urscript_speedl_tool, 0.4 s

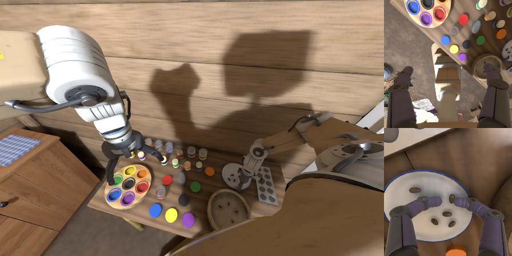R 278 736 331, 0 100 0, -56 0 -83, 19, tips 0 -18 130, 0 17 130. L -165 353 205, 0 100 0, 85 0 53, 126, tips 0 75 146, 0 -74 147. Base. Head -32 42. Camera 743, 0 67 74, 100 0 0

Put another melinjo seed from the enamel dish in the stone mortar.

speedl(in_tool([0.002, -0.024, 0.012, 0.00, 0.00, 0.00]), a=5) # right
rq_move(217) # right
set_thumb([0.000, 0.000, 0.000]) # right
set_index([0.000, 0.000, 0.000]) # right
speedl(in_tool([0.000, 0.000, 0.000, 0.00, 0.00, 0.00]), a=5) # left
rq_move(0) # left
set_thumb([0.000, 0.000, 0.000]) # left
set_index([0.000, 0.000, 0.000]) # left
set_base([0.000, 0.000, 0.000])
set_head([0.00, 0.00])
